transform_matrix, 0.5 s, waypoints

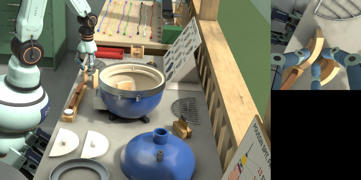R 205 168 81, 0 1 -100, 100 3 0, 25, tips 0 -21 147, 17 10 147, -18 10 147. Base. Camera 482 -1634 901, -1 89 -46, 100 5 6
matrix: -0.031 1.000 -0.002 0.205 1.000 0.031 0.005 0.168 0.005 -0.002 -1.000 0.081; gripper: 0.025; thumb: 0.000 -0.021 0.147; index: 0.017 0.010 0.147; middle: -0.018 0.010 0.147
base: 0.000 0.000 0.000

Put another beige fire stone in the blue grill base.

matrix: -0.032 0.999 -0.001 0.205 0.999 0.032 0.006 0.169 0.006 -0.001 -1.000 0.067; gripper: 0.024; thumb: 0.000 -0.018 0.147; index: 0.015 0.009 0.147; middle: -0.016 0.009 0.147
